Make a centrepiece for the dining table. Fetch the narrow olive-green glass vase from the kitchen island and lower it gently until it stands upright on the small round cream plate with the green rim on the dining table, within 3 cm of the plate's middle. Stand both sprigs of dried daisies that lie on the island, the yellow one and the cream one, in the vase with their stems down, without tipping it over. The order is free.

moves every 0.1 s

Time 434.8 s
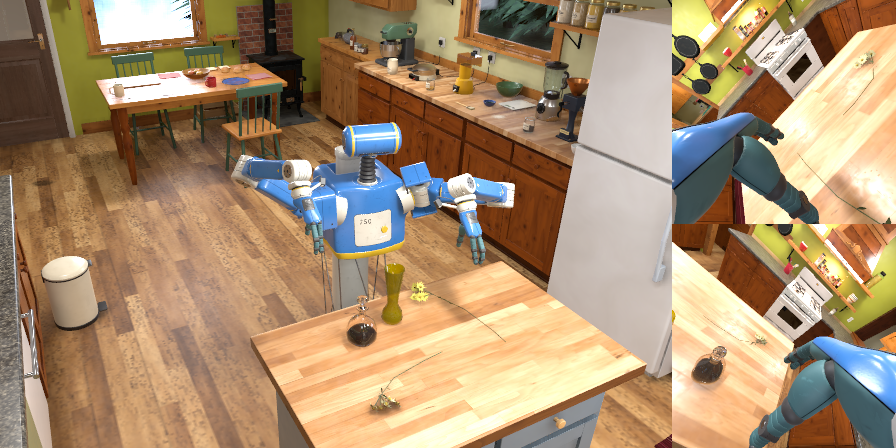C528 R478726650500600500535500406096t515488623i521606624m504606625e418704733 L605751674500600500465500594096t515512623i521394624m504394625e649736754

R500499502 L500499501
B497497501
B488489503
R499498502 B476479506
B466469508
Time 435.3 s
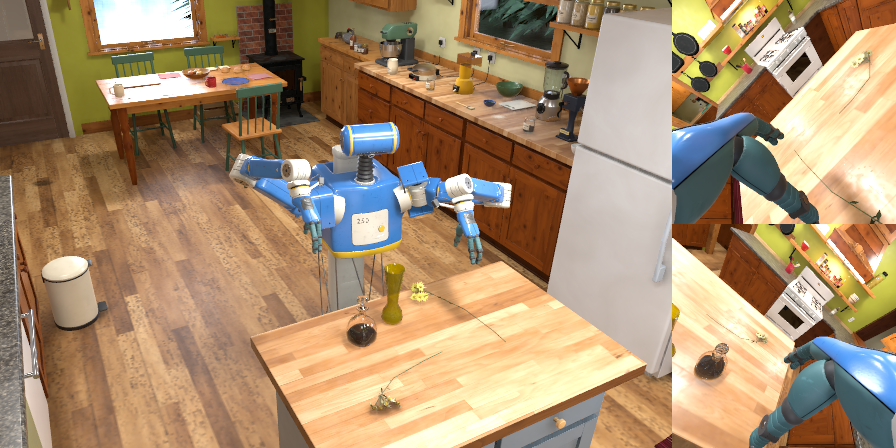C528 R475726653499600501536501407096t515488623i521606624m504606625e413704735 L602752678499600501464499593096t515512623i521394624m504394625e644736758

B459462510
B456459510
B456460510
B462465509
B470473508
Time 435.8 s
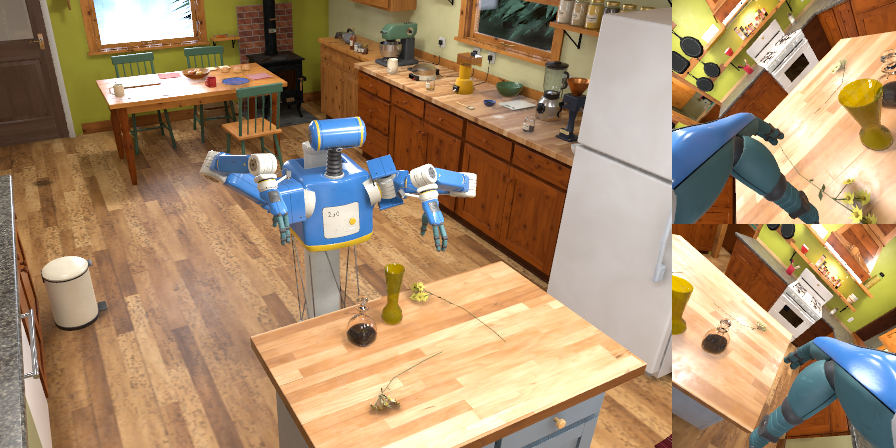C528 R450726665501600500539500408096t515488623i521606624m504606625e389704744 L575750694501600500461500592096t515512623i521394624m504394625e619736774

B481483505
L508501501
hold
hold
hold
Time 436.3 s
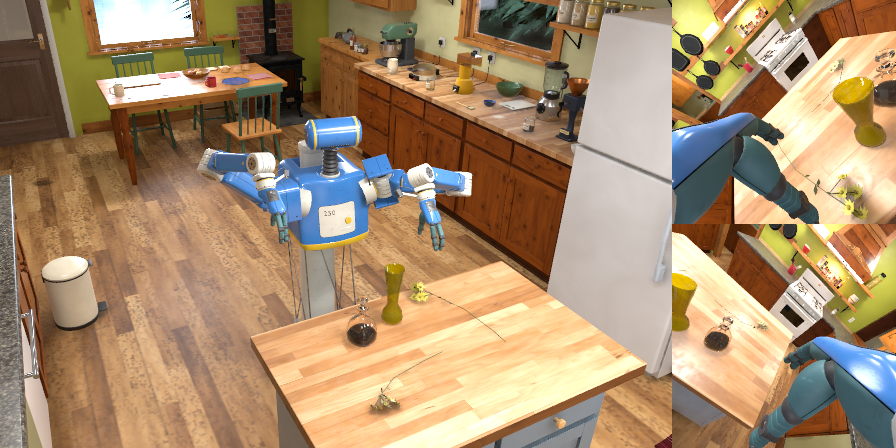C528 R450726666500600500540501408096t515488623i521606624m504606625e385703746 L576751696500600500460499592096t515512623i521394624m504394625e615736779

hold
hold
hold
hold
hold
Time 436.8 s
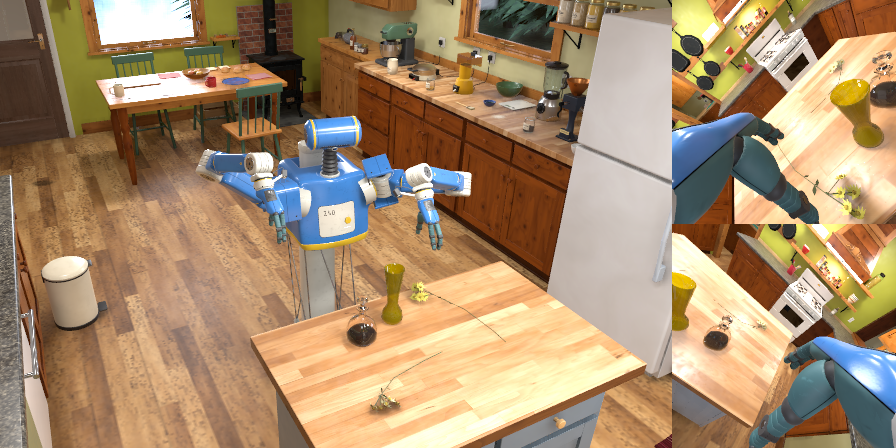C528 R448726666500600500540500408096t515488623i521606624m504606625e384704746 L574751696500600500460500592096t515512623i521394624m504394625e614736778

hold
R503504500500503495500t500502501i500498501m500498500
R504512498500505490500t500505501i500495501m500495500
R504518495501507486500t500504501
R504521493501509484500t500507501i500494501m500495500
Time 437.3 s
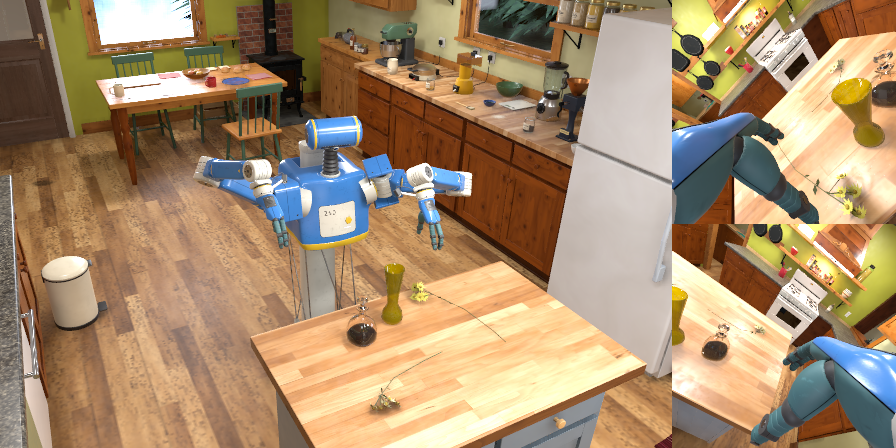C528 R451732664514599501533496406094t515492624i521601625m504602625e380709744 L574751697500600500460500592096t515512623i521394624m504394625e614736778

R504522492501509483500i500495500m500495500
R506522493501509483500m500495500
R507522494501509483500t500507501i500496500m500498500
R507522494500509483500t500499500i500501500
R506523494500509483500t500507501i500495501m500497500
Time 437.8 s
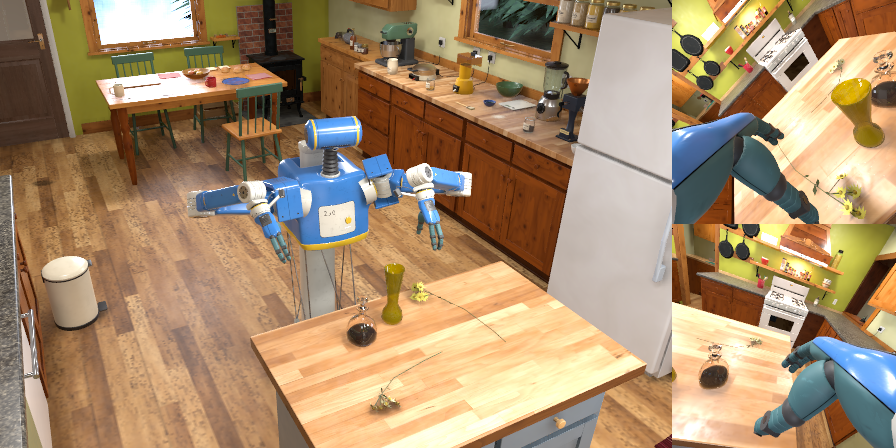C528 R455743660543590498515490402083t515499625i521596626m504597625e372736733 L574751696500600500460500592096t515512623i521394624m504394625e614736778

R506522494501509483500t500498499i500501500m500499500
R506522495501510483500
R507522495501510483500
R507523495501509483500
R507523495500509483500
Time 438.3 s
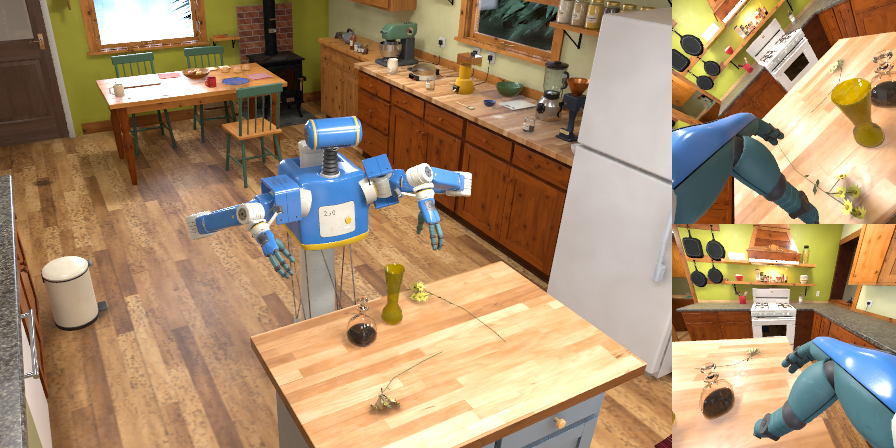C528 R459755656567574491496491400083t515498624i521596626m504596625e370757733 L574751696500600500460500592096t515512623i521394624m504394625e614736778

R507523494500509483500
R508523495501509483500
R512523497501509483500
R519523500501509483500
R531521505501509484500
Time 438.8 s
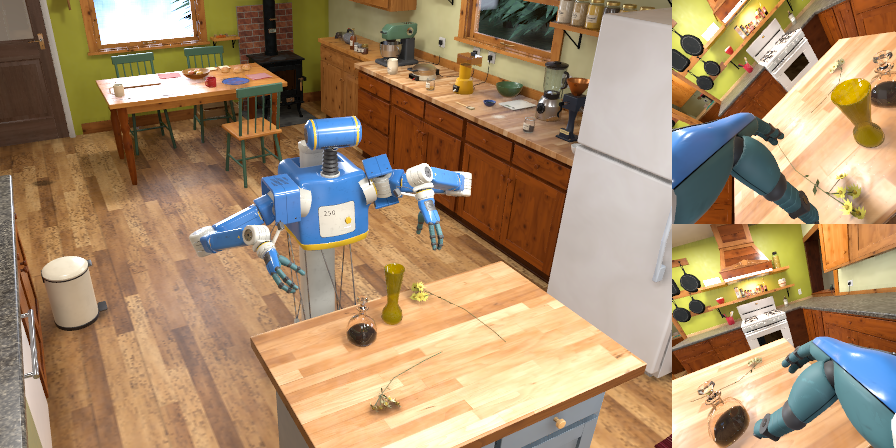C528 R466766653583552480478497402083t515498624i521596626m504596625e372776736 L574751696500600500460500592096t515512623i521394624m504394625e614736778

R542519511501508486500
R550515516500507488500
R552510519500505491500
R553508521500504492500
R553508521500504493500
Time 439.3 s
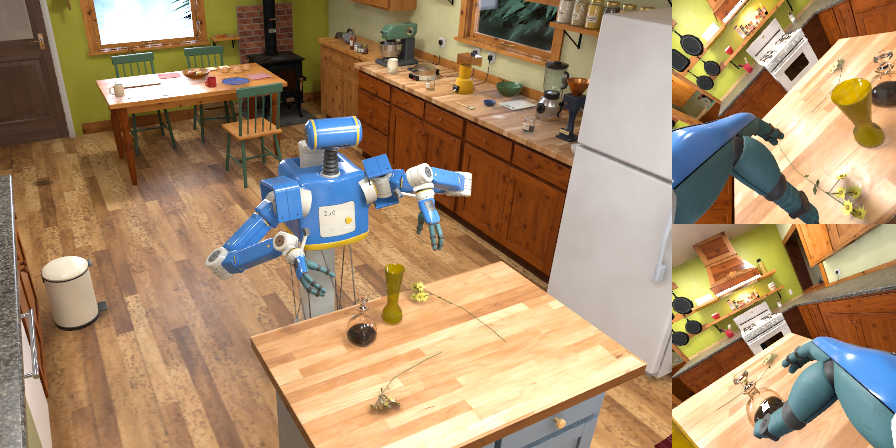C528 R488772660589537472469503405083t515498624i521596626m504596625e387796728 L574751696500600500460500592096t515512623i521394624m504394625e614736778

R553508521500504493500e549532481
R552507521500504494500
R551507520500503494500
R551507520500503493500e554526493
R545506518500503494500e549520496
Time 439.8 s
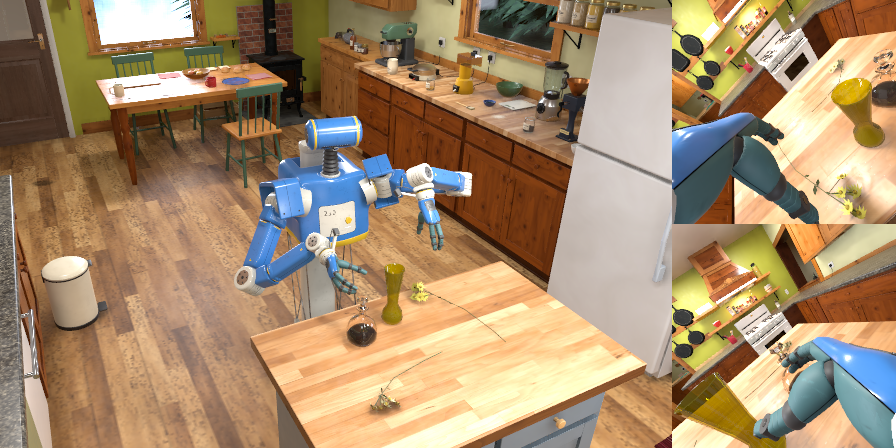C528 R517777671590526466463508407083t515498624i521596626m504596625e414811721 L574751696500600500460500592096t515512623i521394624m504394625e614736778

R536504515500503495500e539514499
R520502510e523508501
R507501504
R499499501
hold
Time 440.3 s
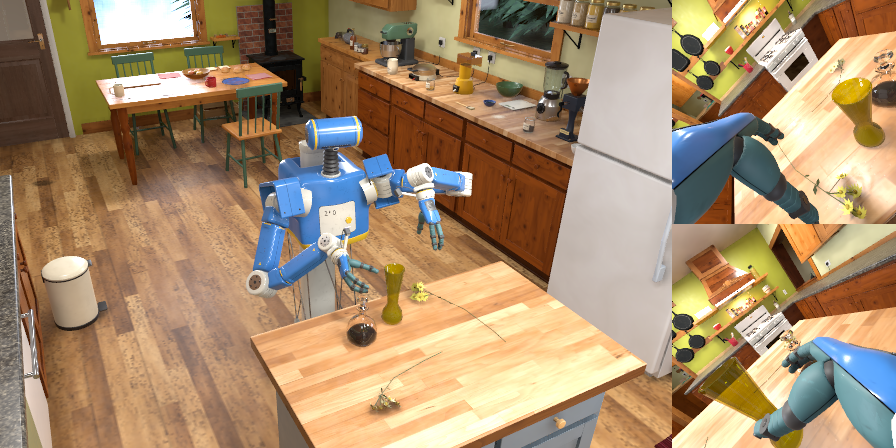C528 R524778674590523464461509408083t515498624i521596626m504596625e425815721 L575751697500600500460500592096t515512623i521394624m504394625e614736778

hold
hold
hold
R498498501
hold
R498498501
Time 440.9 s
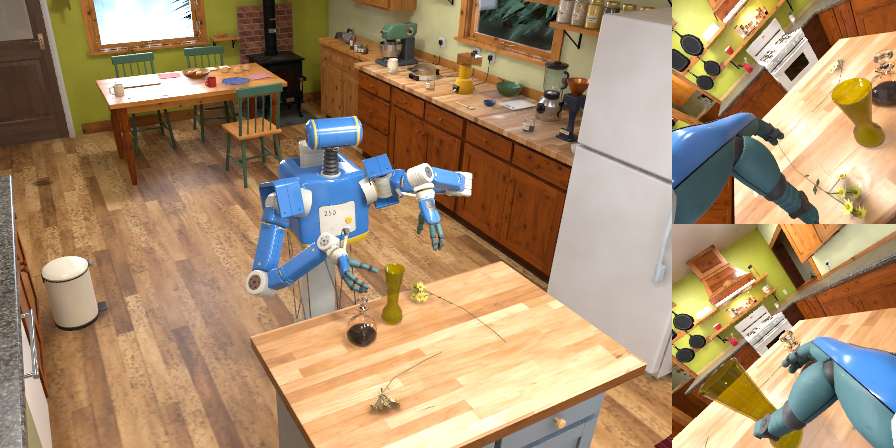C528 R524778674591523464461509408083t515498624i521596626m504596625e424815721 L574751696500600500460500592096t515512623i521394624m504394625e614736778

hold
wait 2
R512503496
R525507490
R533509487
R532507487e525498492
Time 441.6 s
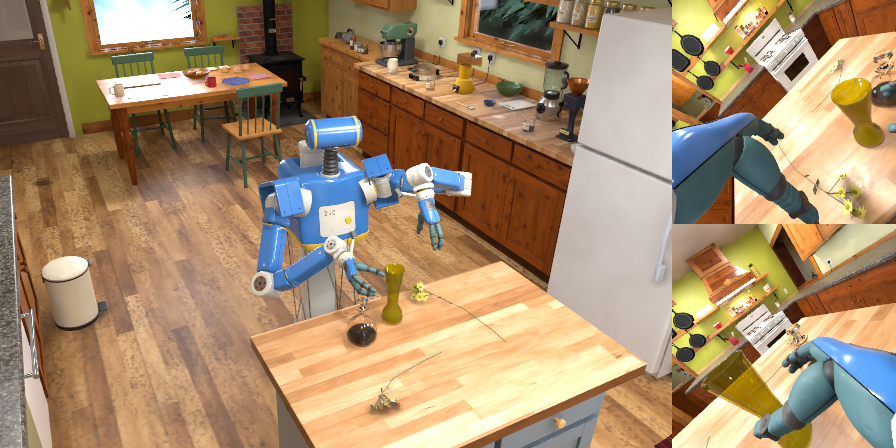C528 R532780671591523464461509408083t515498624i521596626m504596625e431815720 L574751696500600500460500592096t515512623i521394624m504394625e614736778

R529504490e523496491
R525500491
R524499491
R524498491
R524499491
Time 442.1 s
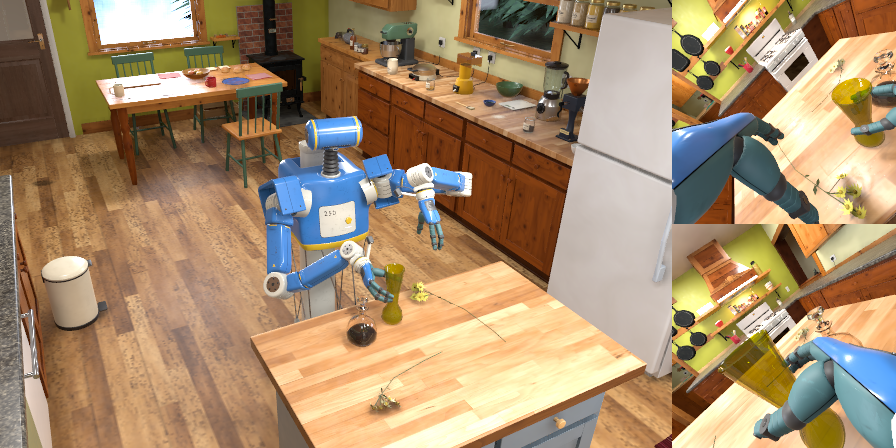C528 R546781665591523464461509408083t515498624i521596626m504596625e443813716 L574751697500600500460500592096t515512623i521394624m504394625e614736778

R521499492
R512498495
R504498499
hold
hold
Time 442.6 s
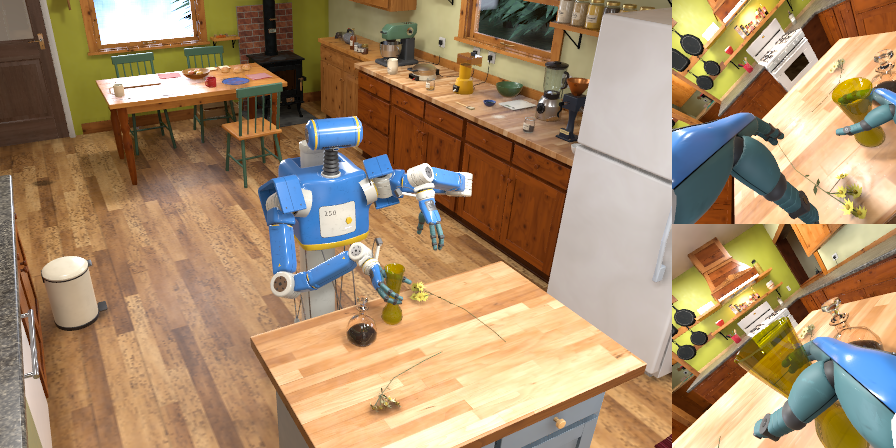C528 R552782663591523464461509408083t515498624i521596626m504596625e448812716 L575751697500600500460500592096t515512623i521394624m504394625e614736778

hold
Rt500506500i500496500m500495500
hold
Rm500495500
Rt500505500i500496500m500495500
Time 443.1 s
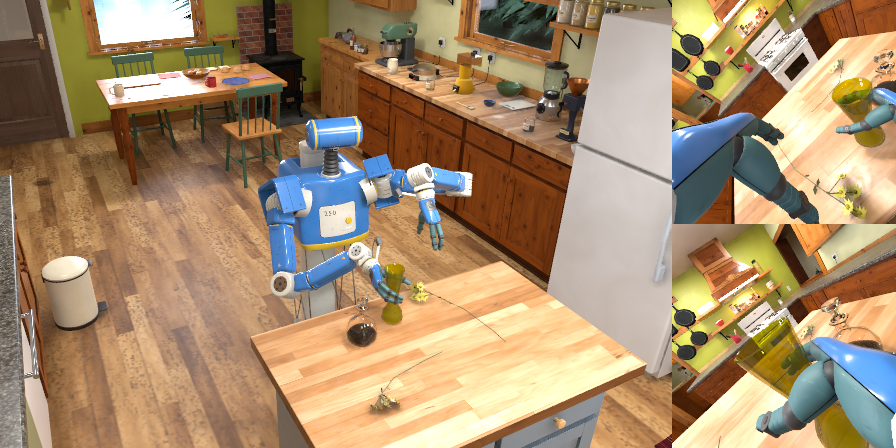C528 R552782663591523464461509408074t515503624i521592626m504592625e448812716 L575751697500600500460500592096t515512623i521394624m504394625e614736778

Rt500505500i500496500m500495500
Rt500505500i500496500m500495500
Rt500505500i500496500m500495500
Rt500505500i500496500m500495500
Rt500505500i500496500m500495500
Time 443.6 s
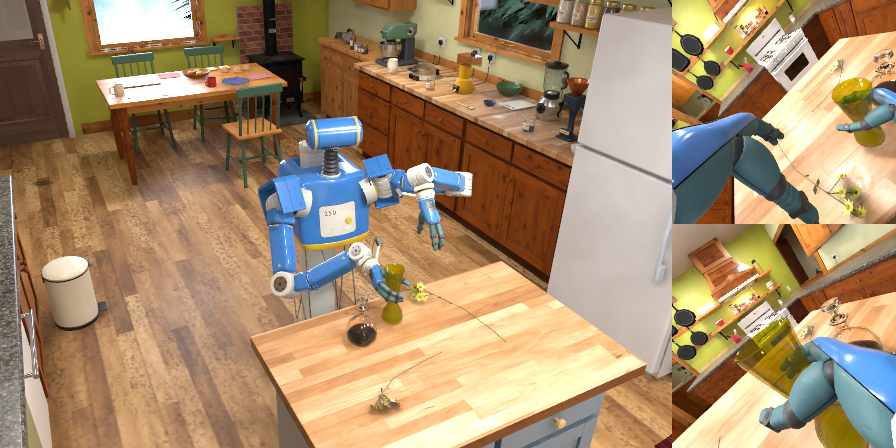C528 R552782663591523464461509408059t515511624i521586626m504583625e448812716 L575751697500600500460500592096t515512623i521394624m504394625e614736778

Rt500504500i500496500m500495500
Rt500504500i500496500m500495500
Rt500504500i500496500m500495500
Rt500504500i500495500m500495500
Rt500504500i500495500m500495500
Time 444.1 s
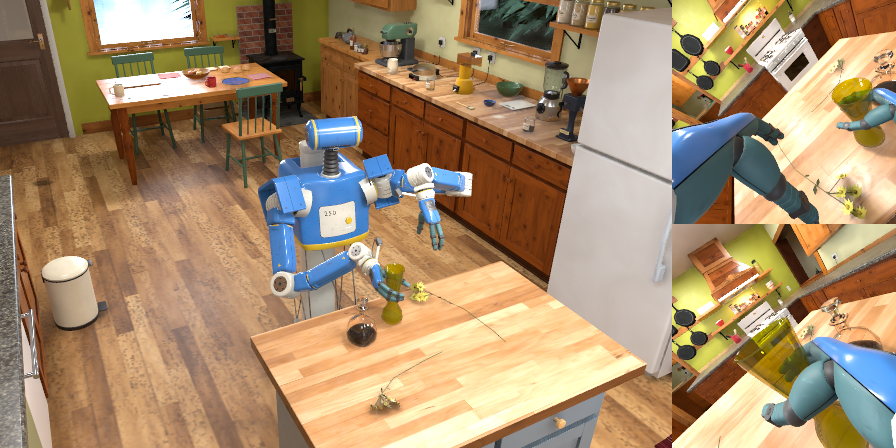C528 R552782663591523464461509408046t515516624i521579626m504576625e448812716 L575751697500600500460500592096t515512623i521394624m504394625e614736778

Rt500504500i500495500m500495500
Rt500504500i500494500m500495500
Rt500504500i500494500m500495500
Rt500504500i500494500m500495500
Rt500504500i500494500m500495500
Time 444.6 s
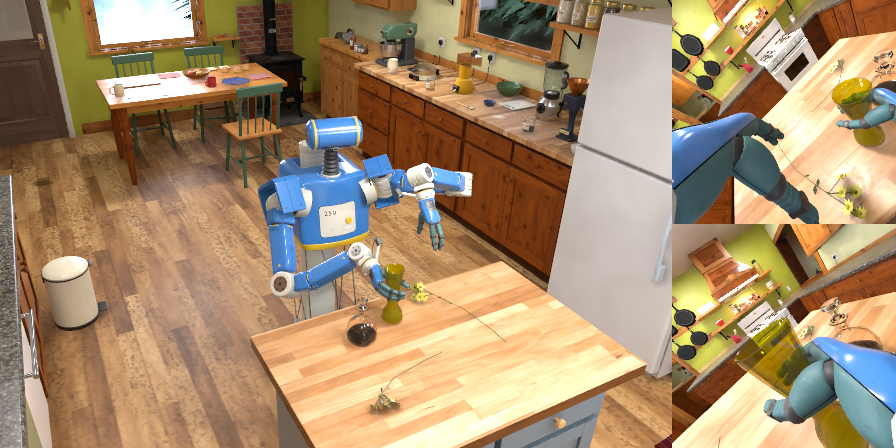C528 R552782663591523464461509408034t515521624i521571626m504569625e448812716 L575751697500600500460500592096t515512623i521394624m504394625e614736778

Rt500504500i500494500m500495500
Rt500504500i500494500m500495500
Rt500504500i500494500m500495500
Rt500504500i500499500m500495500
Rt500499500m500495500
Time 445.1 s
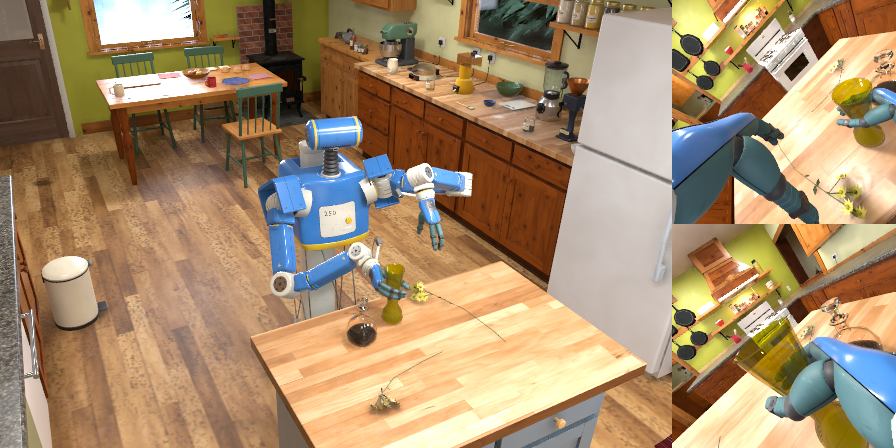C528 R552782663591523464461509408022t515526625i521564626m504561625e448812716 L575751696500600500460500592096t515512623i521394624m504394625e614736778

Rm500495500
Rm500495500
Rm500495500
Rm500495500
Rt500503500i500498500m500500499
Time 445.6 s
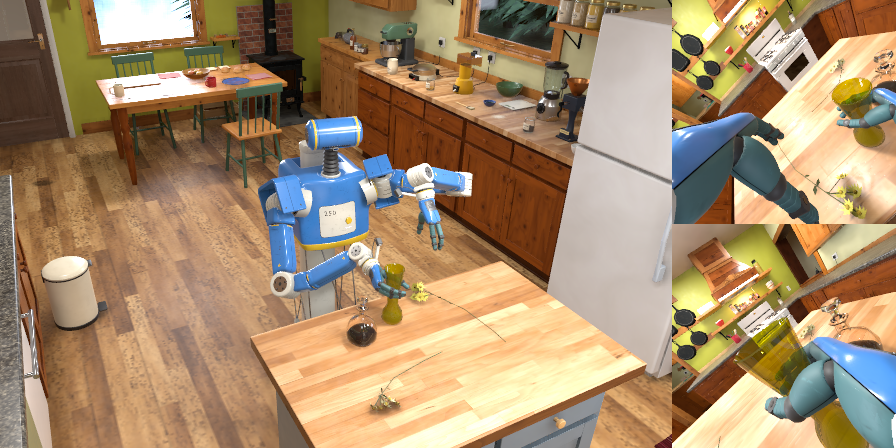C528 R552782663591523464461509408020t515524624i521566626m504553626e448812716 L575751696500600500460500592096t515512623i521394624m504394625e614736778

Rt501516497i500489497m500497498
Rt502526492i499483494m500494496
Rt502526491i499483493
Rt503524491i499484494m500494497
Rt503522492
Rt503522492m500495498
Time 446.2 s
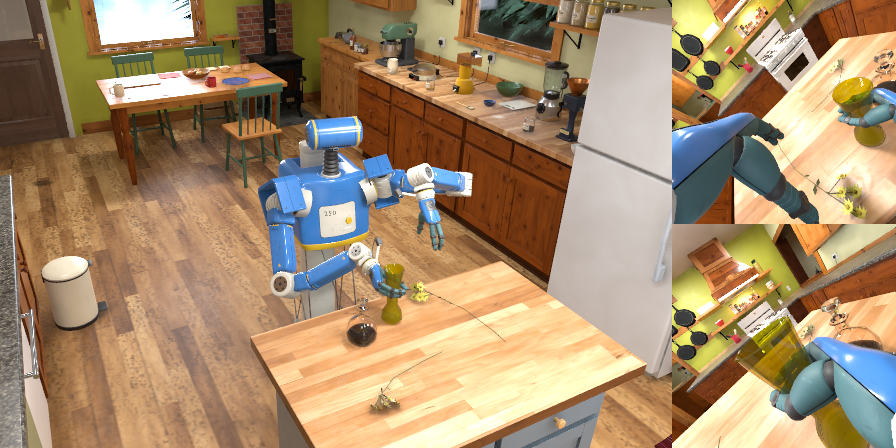C528 R552782663591523464461509408004t515534622i520557622m504548622e448812716 L575751697500600500460500592096t515512623i521394624m504394625e614736778

Rt503523491
Rt503524490i500486495
Rt504525490m501496497
Ri500486495
Rt504526489m501495497
Rm500496498
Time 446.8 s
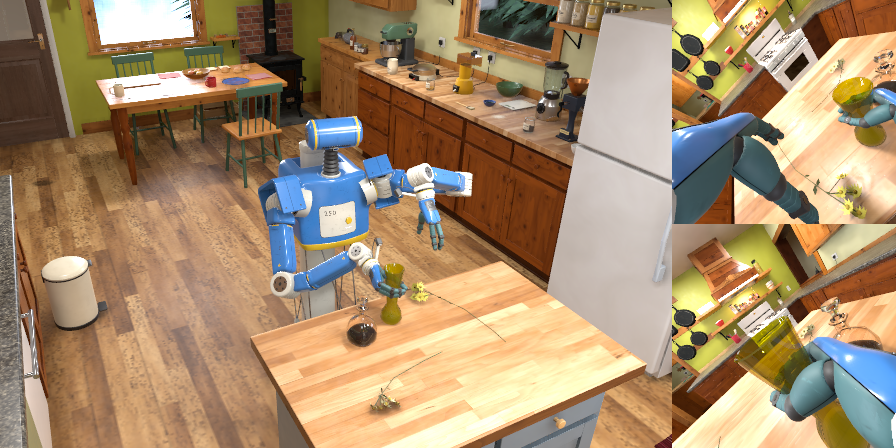C528 R552782663591523464461509408002t515534621i521556622m505547621e448812716 L575751697500600500460500592096t515512623i521394624m504394625e614736778

hold
hold
R498489502e500494494
R497479503e502490491
R493470505e502489490
R488468508e501490491
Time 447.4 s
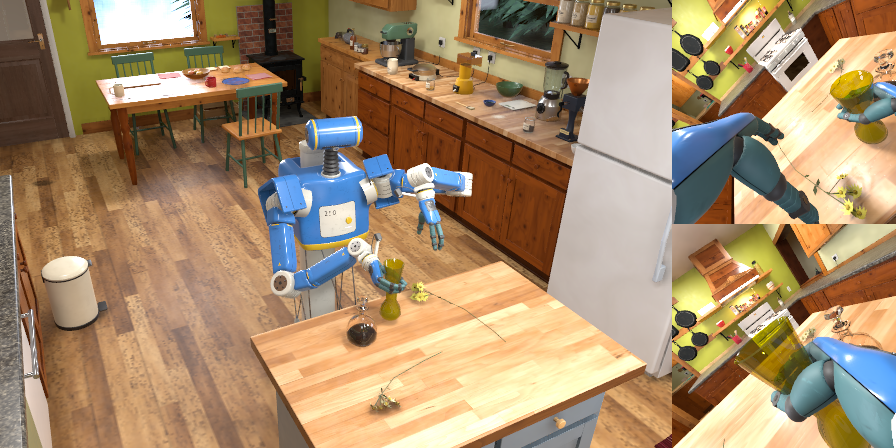C528 R551777664591523464461509408002t514534621i521556622m504547621e449809713 L575751696500600500460500592096t515512623i521394624m504394625e614736778

R481465512500499500500e497491490
R476463513e493490490
R467466508500497500500e483491491
R458469502500495501500e471491492
R449476496500494501500e459494495
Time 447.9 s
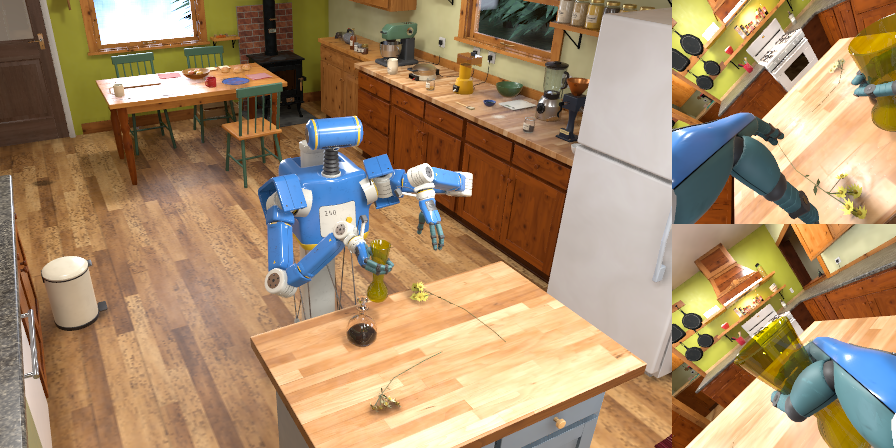C528 R538760668592523468465509407002t514534621i521556622m504547621e442805709 L575751697500600500460500592096t515512623i521394624m504394625e614736778

R445477492500493500500e452493498
R442479490500492500500e448492502
R442478491500491500500t506525490i499487496m501495497e448490505
R443479491500492501500e451490508
R445478492500492500500e455489510
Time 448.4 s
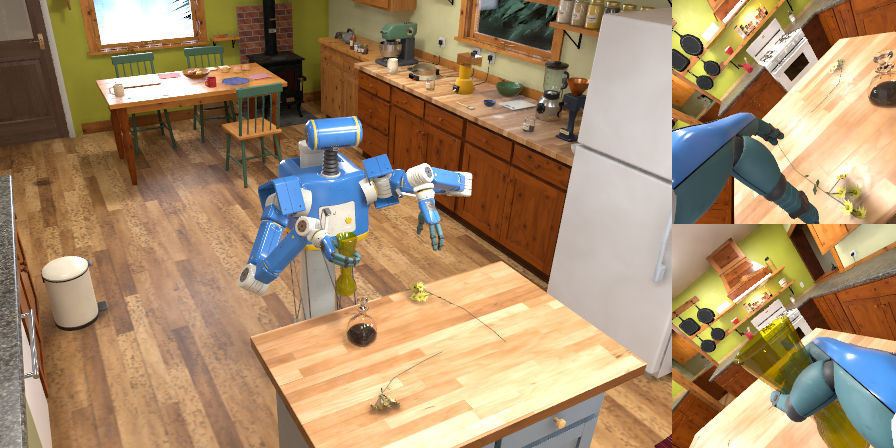C528 R510750663595523481478509403002t515534621i521557622m505547621e417801710 L574751696500600500460500592096t515512623i521394624m504394625e614736778

R446479491500492500500
R449480492500492500500
R458483493500494501500
R468486496500495501500
R483492499
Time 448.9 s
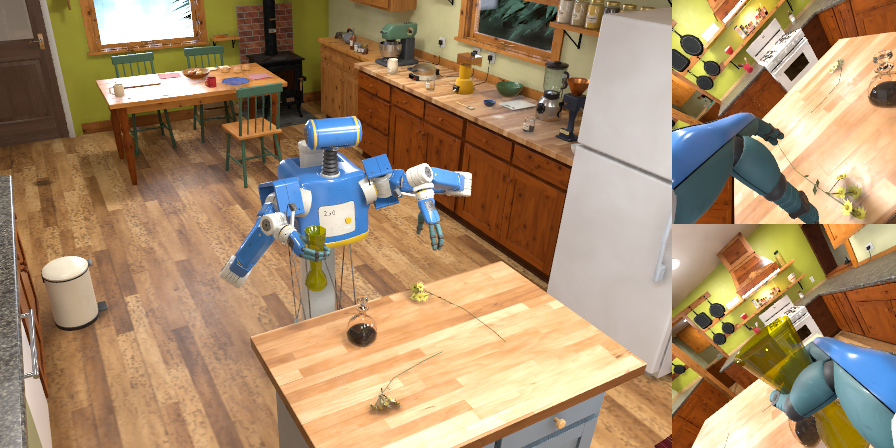C528 R488742659597523491489509401002t515534621i521557622m506547620e401796715 L574751696500600500460500592096t515512623i521394624m504394625e614736778

R495496501500499500500
R501498502
hold
hold
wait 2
R501497503
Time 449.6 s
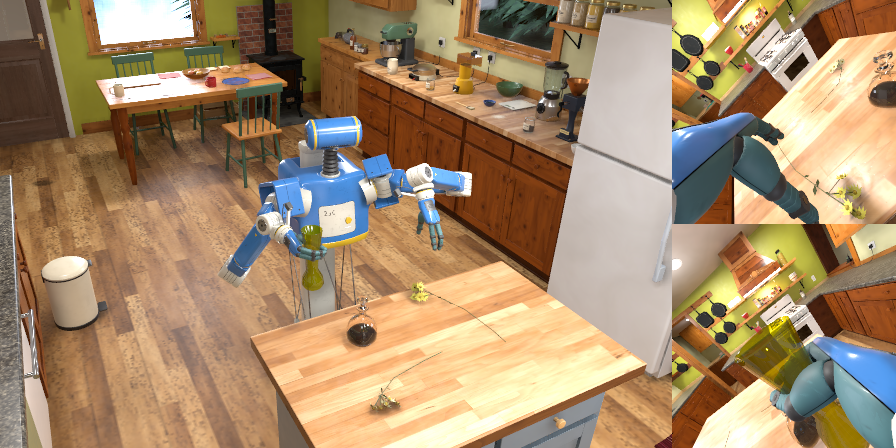C528 R485741659597523493491509401002t515534621i521557622m506547620e401796716 L574751696500600500460500592096t515512623i521394624m504394625e614736778

hold
hold
hold
B500499500
B500495502
B500487506
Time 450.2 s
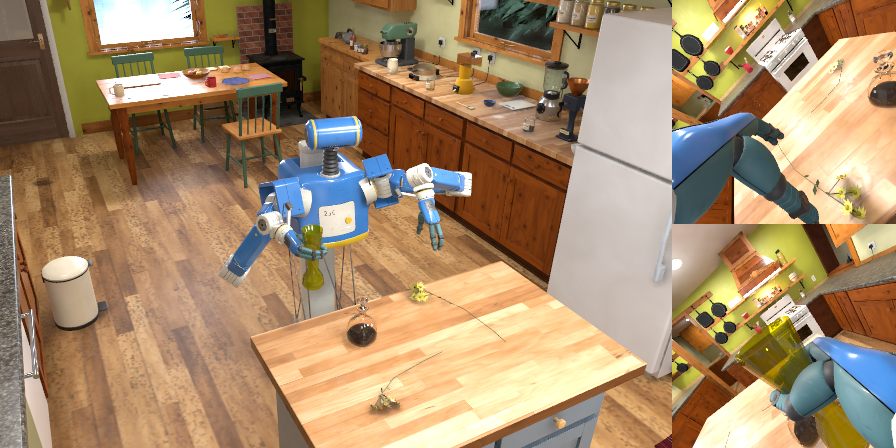C528 R486741659597523493491509401002t515534621i521557622m506547620e400796715 L574751696500600500460500592096t515512623i521394624m504394625e614736778

B500477510
B500468515
B501459519
Rt506526490 B501451522
B501444525
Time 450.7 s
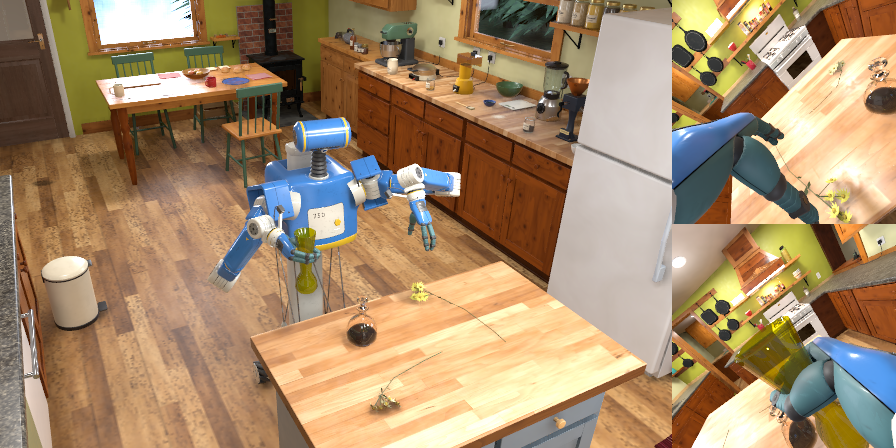C528 R480741653597523498495509401002t515534621i521557622m506547620e390796704 L567751695500600500456500590096t515512623i521394624m504394625e599735778

B501438528
B502432531
B502430532
B502428534
B502426534
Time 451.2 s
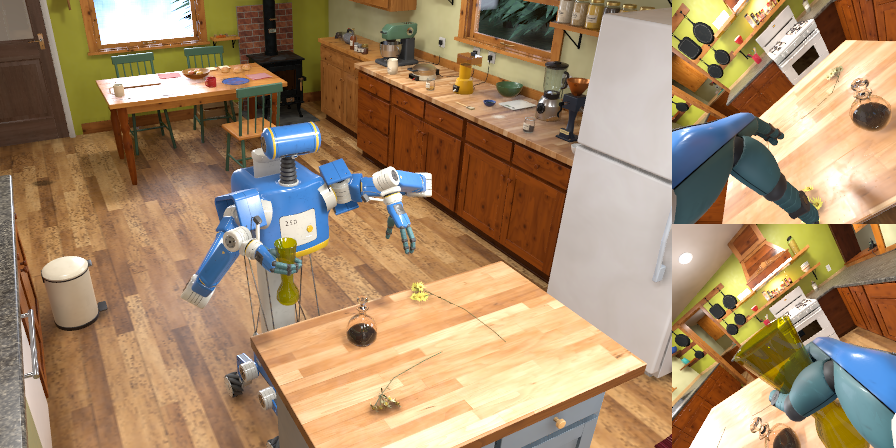C528 R465741637597523509507509401003t516534621i521557622m506547620e372796679 L546751689500600500445500584096t515512623i521394624m504394625e572736776

B502426534
B502427533
B502430532
B502434530
B501440528
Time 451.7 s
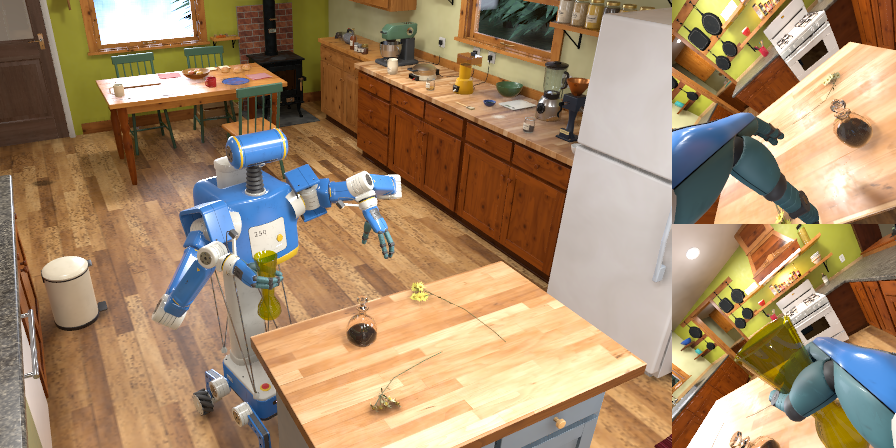C528 R452741619595522520519509402003t516534621i521557622m506547620e356796650 L527751680500600500436500577096t515512623i521394624m504394625e543736770

B501445525
B501453522
B501461518
B500470514
B500480509
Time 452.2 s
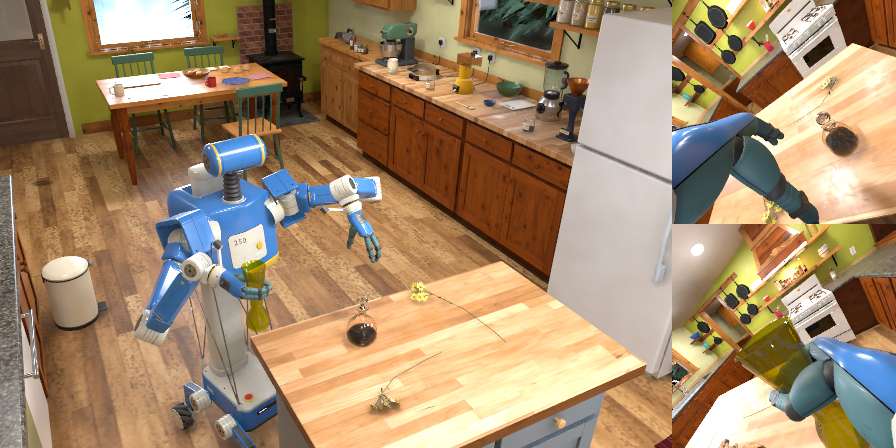C528 R446741607594522527526510404003t516534621i521557622m506547620e347796631 L516751673500600501431500572096t515512623i521394624m504394625e525736765

B500489505
B501494504
B502491508
B505480516
R498499499 B509468525
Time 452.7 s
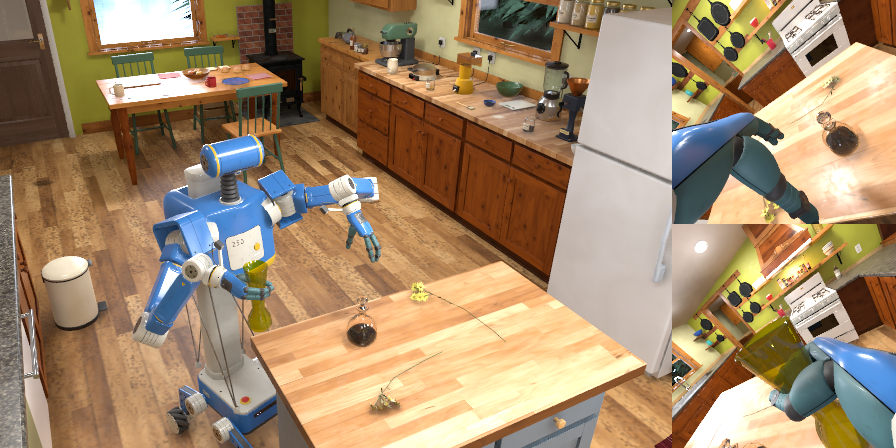C528 R449741607592523530529509405003t516534621i521557622m506547620e347796625 L517751675499600500428500570096t515512623i521394624m504394625e521736764

Rt504526489i499487496 B512459534
B515451541
B517444546
B519438551
B520435555
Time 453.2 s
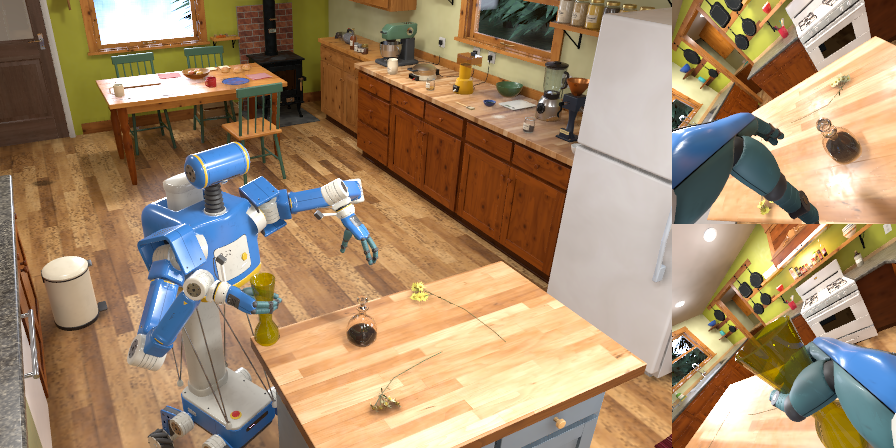C528 R454741593588523541540509409003t516534621i520558623m506546620e353796597 L513751669500600500420500560096t515512623i521394624m504394625e506736758

B522432558
B522432558
B522432558
B520434555
B519439551
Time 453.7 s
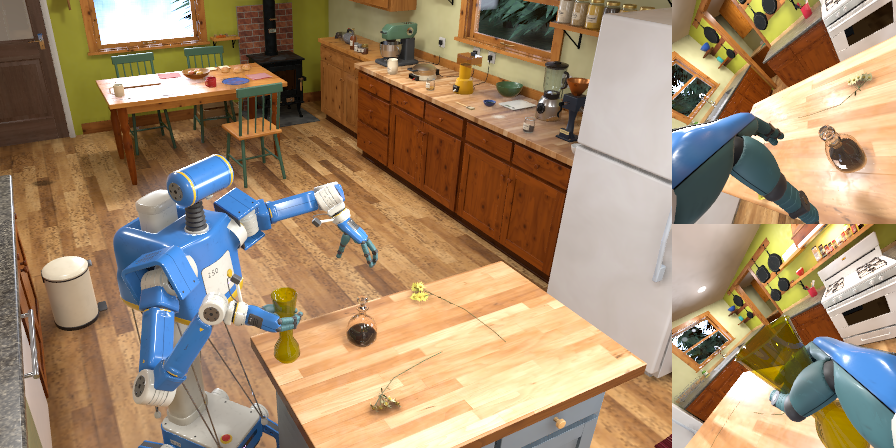C528 R471741575577523560560509420003t516534621i520558623m506546620e370796560 L511751662500600500409500541096t515512623i521394624m504394625e486736750

B517445546
B515452540
B512460534
B509469526
B505480517
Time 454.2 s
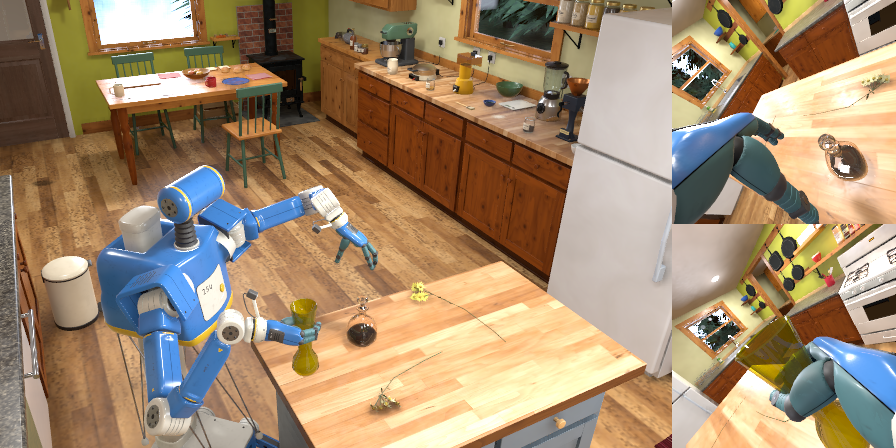C528 R482742565568522570569510429003t516534621i520558623m506546620e385796537 L511751657500600501404500529096t515512623i521394624m504394625e473736742

B502490508
Rt503526490
hold
hold
hold
